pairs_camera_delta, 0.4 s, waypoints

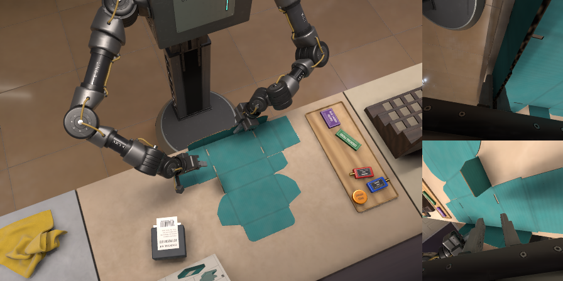R -42 97 1373, 57 5 82, -79 33 52, 29. L 104 -45 1503, -40 53 75, 38 84 -39, 3. Base. Camera 2251, 1 -40 -92

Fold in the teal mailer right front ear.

R: position x=-48 y=-67 z=+17 rotation rx=+23.5 ry=+1.9 rz=+26.8 grip=+18 | L: position x=+0 y=+0 z=+2 rotation rx=+0.7 ry=+0.6 rz=+0.1 grip=-3 | base forward=+0 left=+0 turn_left=+0.0
